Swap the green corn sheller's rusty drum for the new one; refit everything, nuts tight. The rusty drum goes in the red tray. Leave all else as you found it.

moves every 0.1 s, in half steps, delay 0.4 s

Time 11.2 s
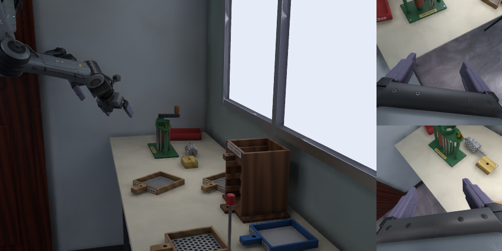C514 R426588673523567570595499469094e359522572 L374585761554580474459498409094e266544762

hold
B501499497
B502497490
B503495480
B505492469
B507489459
B509486451
B510484443
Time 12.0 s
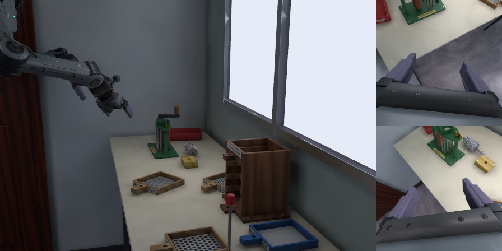C514 R427588668526567569594499466094e356522569 L378585757553580472456498410094e270544762

B511482436
B512480431
B512479427
B513478423
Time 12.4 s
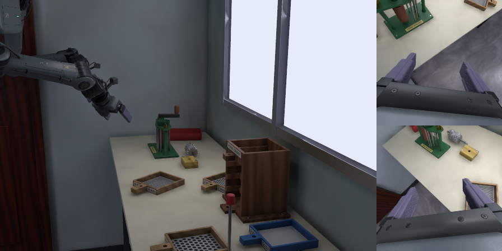C514 R429588644535567565588499453094e345522556 L393585739549580465443498418094e287544760

B513478421
B513478421
B513478423
B512479425
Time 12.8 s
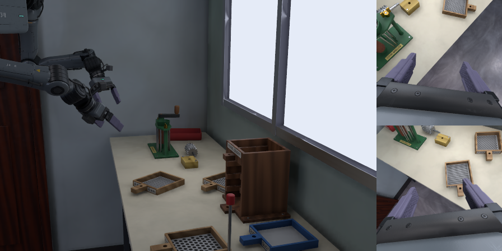C514 R425588607549567555575499434094e323522540 L411585708540580455426498432094e312544751

B512480429
B511482434
B510483440
B509485447
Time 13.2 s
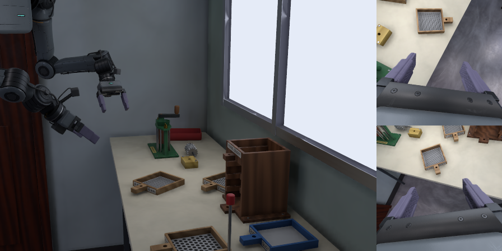C514 R411588569561567542558499418094e297522529 L422585671528580447412498452094e336544736

B508488456
B506491465
B504493475
B503496485
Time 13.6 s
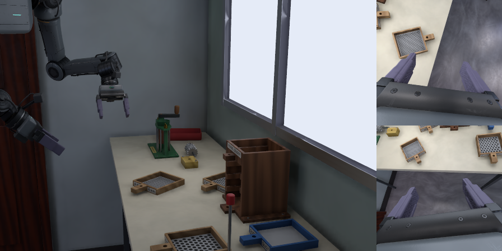C514 R395588543567567530541499409094e275522524 L424585640517580443405498469094e352544721

hold
hold
hold
hold
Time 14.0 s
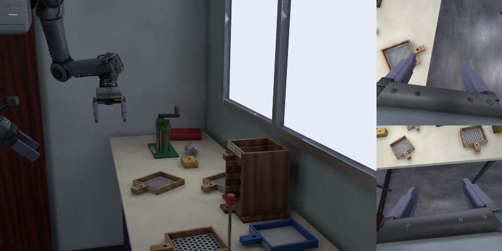C514 R386588532570567524534499406094e265522524 L423585627512580441403498477094e358544713

hold
hold
R500502500 L500502500
R500510500e500510500 L500510500e500510500
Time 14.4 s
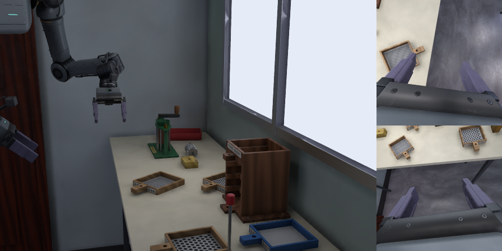C514 R386588533570567524534499406094e265522524 L424585627513580441403498477094e358544714

R500526500e500528500 L500526500e500528500
R499542502e500540500 L500542500e500540500
R500550500e502544501 L500550500e496542499
R500548500e502542501 L500548500e496540499
R500544500e502542501 L500544500e497540500
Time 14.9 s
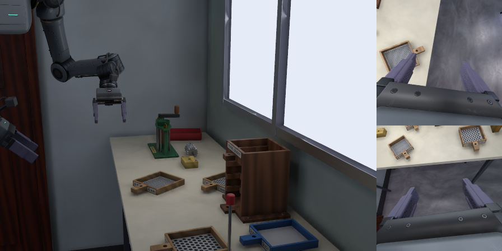C514 R386590533570567524534499406094e265525524 L424587627513580441403498477094e358547713

R500540500e500540500 L500540500e499540502
R500532500e498538499 L500534500e502540501
R500520500e498530496 L500520500e506534502
hold
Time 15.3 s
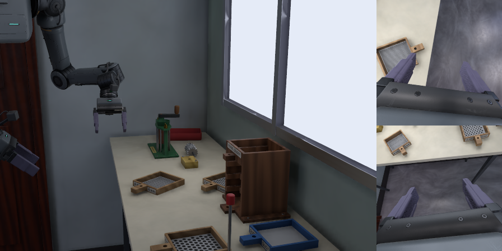C514 R386600533570567524534499406094e266535524 L424598627513580441403498477094e358556713

hold
hold
hold
R500500500
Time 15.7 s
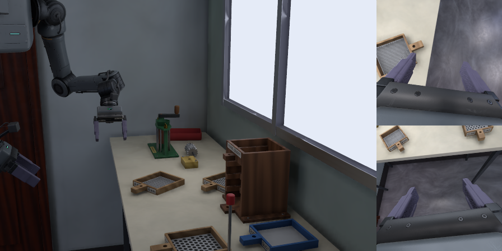C514 R386606533570567524534499406094e265541524 L424604627513580441403498477094e358563713

L504502505502498501460
L511502513502492504460e509494514
L523506527501484508460e519486529
L535510543503476512500e525484533
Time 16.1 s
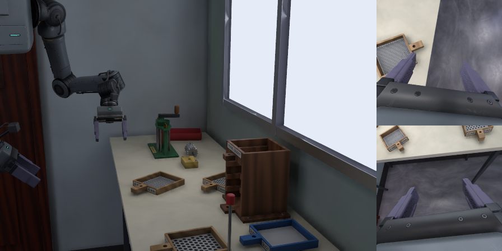C514 R386606533570567524534499406094e265540524 L424603627513580441403498477094e358562713

L542512551505468514460e530478540
L541510550505466514468e525482533
L538510550505466514500e514490515
L535510548505464514500
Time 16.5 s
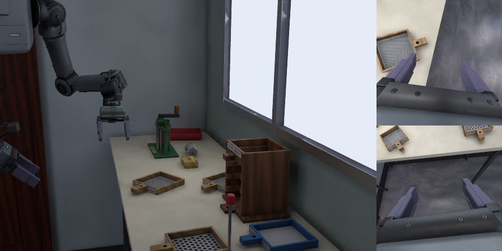C514 R386606533570567524534499406094e265540524 L429605633514582445406493466078e362560718

L533508546503464512500
L531506545503464512500
L529504546505464511500
L526502542503464510500e509490514
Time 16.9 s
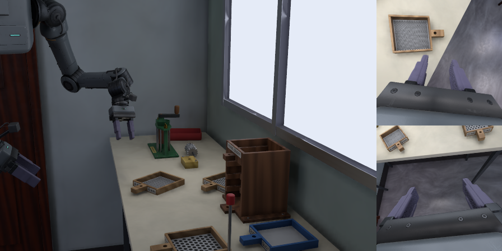C514 R386606533570567524534499406094e265540524 L437607644519586452420486442046e366557723

L524504542503462510500e512486521
L524502542503462510500
L520500540501464508500
L519500539502464507500
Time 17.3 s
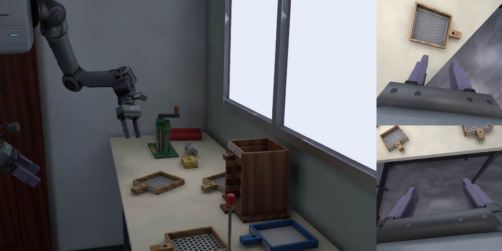C514 R386606533570567524534499406094e265540524 L444608653524588460440481422046e368556725

L518500540501462506500
L517500537501462506500e490506493
L516500536499462504500e491506489
L514498532499462504500e491506491
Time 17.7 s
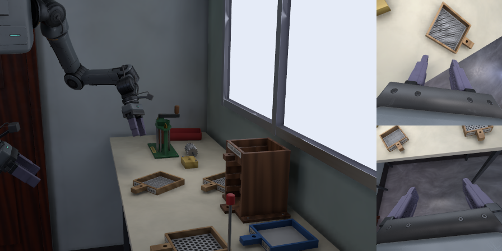C514 R386606533570567524534499406094e265541524 L448608662528591469466479408046e368555726

L511496535499462504500e493506492
L512496534499462502500
L512498534499462502500
L511498533498462503500
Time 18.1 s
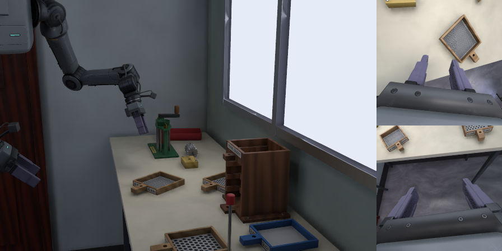C514 R386606533570567524534499406094e265540524 L452608670532592478495478403046e366556725

L511496533496462502500
L508496530497464500500e486510485
L506496529496464499500
L509496529496462499500
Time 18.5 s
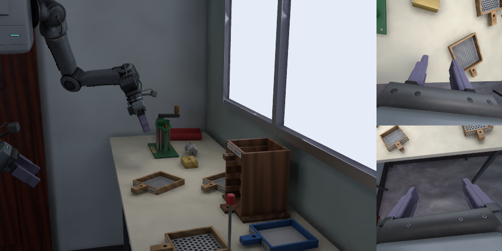C514 R386606533570567524534499406094e265540524 L455607678536592486524477406046e365557723

L508496530496462499500
L506494529494462498500
L504494528494462498500
L506496526494462498500e487512478
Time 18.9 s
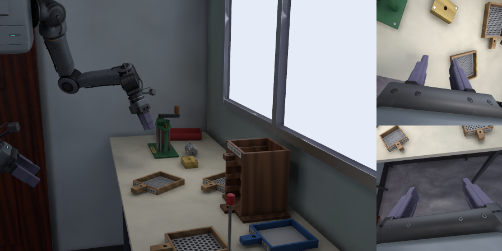C514 R386606533570567524534499406094e265540524 L456606685539592494550474417046e362559720

L506496526492464497500
L506494526492464497500
L506494526492464497500
L504494525491462496500
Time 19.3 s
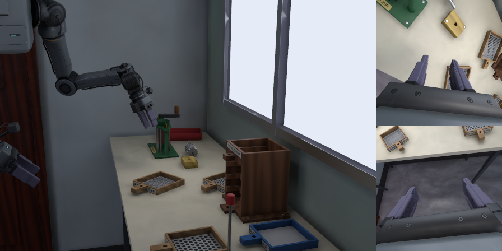C514 R386606533570567524534499406094e265540524 L458605691540591501571469436046e359561716

L502496524491462496500e480508480
L502496524492464494500e481508479
L503494522492464494500e484504488
L502494524491464496500e489500495
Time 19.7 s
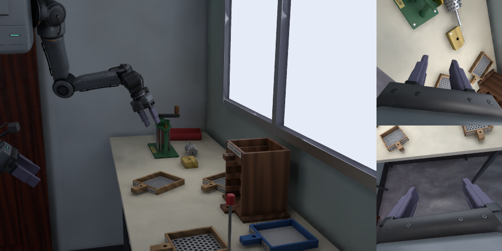C514 R386606533570567524534499406094e265540524 L459604697542591506585464461046e357563712

L503494522489464495500e490500497
L502496521488464493500
L500496520488464493500
L502494521489466495500
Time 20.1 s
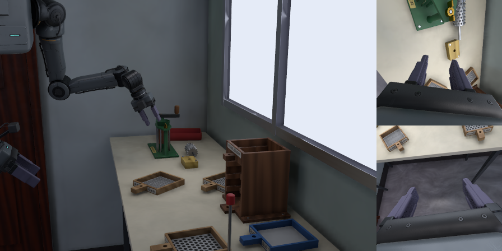C514 R386606533570567524534499406094e265540524 L460603702542590512590459489046e353564709

L502494521489466495500
L503494520489464492500
L501496518489464492500
L500496520488466493500
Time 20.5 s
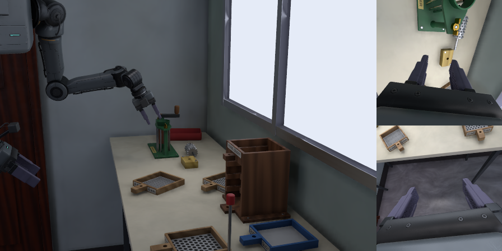C514 R386606533570567524534499406094e265540524 L460602707543589515588455517046e352565706

L500494520486466492500
L501494518486464492500
L501496518488464493500
L500496517488466493500
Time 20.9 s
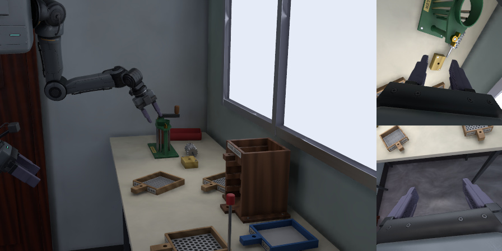C514 R386606533570567524534499406094e265540524 L460601711543588518577454544046e350565705

L500496517486466492500
L501496516486466492500
L501496516485466494500
L500494517485466494500
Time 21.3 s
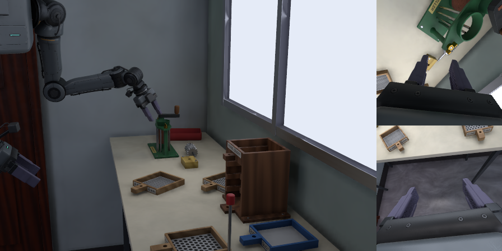C514 R386606533570567524534499406094e265540524 L460600715543588521559456567046e349566703

L499496514486466492500
L500496517486466492500
L500496517486466492500
L501496513484466491500
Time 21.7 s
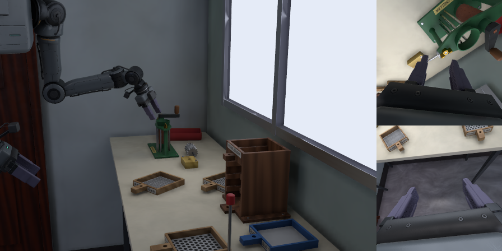C514 R386606533570567524534499406094e265540524 L461599718542588521537462585046e350567698

L499496514485466494500
L499496514485466494500
L499496514485466494500
L499496514485466494500
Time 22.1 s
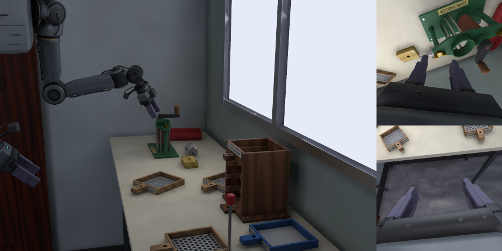C514 R386606533570567524534499406094e265540524 L461598722541588522511471595046e351567695

L499496514484466491500
L499496514484468491500
L499498514485468494500
L501498513485466494500
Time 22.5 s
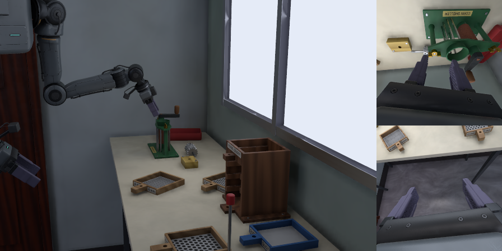C514 R386606533570567524534499406094e265540524 L460597725540589522484483597046e353568691

L501496513485466494500
L499496512485466494500
L499496512485466494500
L498496513483466493500
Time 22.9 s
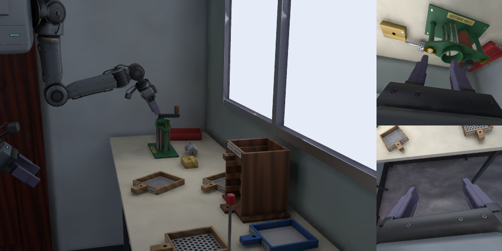C514 R386606533570567524534499406094e265540524 L461597728540589521459497591046e356568687

L499496512483466493500
L499498512484466495500
L501498513484466495500
L501496513485466494500
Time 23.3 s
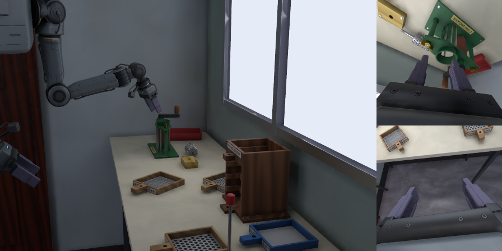C514 R386606533570567524534499406094e265540524 L460596731539590520437510577046e359569685

L499496512485466494500
L499498512485466494500
L499498512484468495500
L499496512484468495500
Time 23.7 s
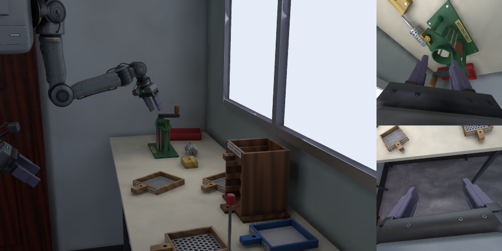C514 R386606533570567524534499406094e265540524 L460595733538591518420522556046e362568683

L500496507488474496500
L499500504
L499500502500496500500
L500500500
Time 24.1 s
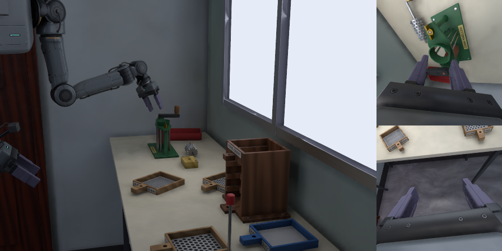C514 R386606533570567524534499406094e265540524 L460595736537592516410531531046e366568682

hold
hold
L499498504492486497500
L499498509486472495500
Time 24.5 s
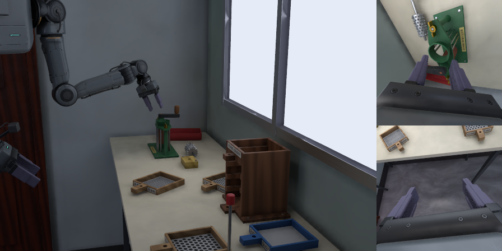C514 R386606533570567524534499406094e265540524 L460594737537592517409532525046e366568683

L500498510485466494500
L500498510484466495500
L500498510484466495500
L501496513485466494500
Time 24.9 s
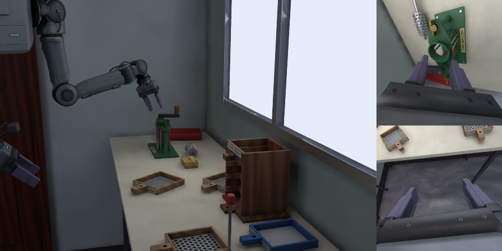C514 R386606533570567524534499406094e265540524 L460594737537592516407535513046e367568682

L499496512485466494500
L499498509484466495500
L499498509485466497500
L500498510485466497500
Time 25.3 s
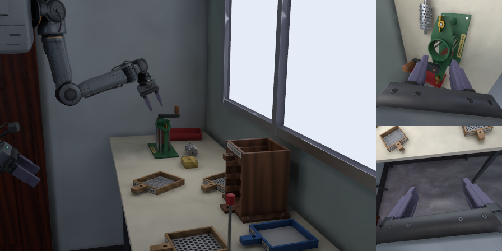C514 R386606533570567524534499406094e265540524 L460594740537592514409539484046e370567683

L499498512485466494500
L500496510485464494500
L500498507485464497500
L500498510485466497500
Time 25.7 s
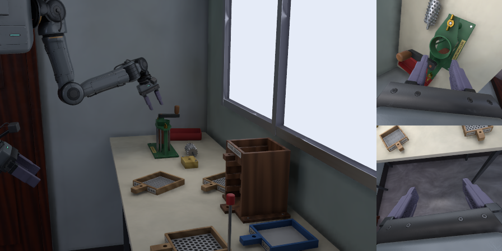C514 R386606533570567524534499406094e265540524 L460593742536592512418538457046e373567684

L499498512486466495500
L500498510485466494500
L500498510485466494500
L500498510486466495500
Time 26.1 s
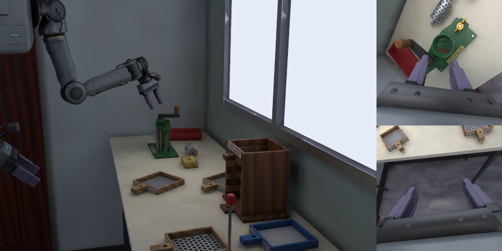C514 R386606533570567524534499406094e265540524 L460593744536592511435534432046e375566685

L499498509486466495500
L499498509484466495500
L500498510484466495500
L501498513486464495500
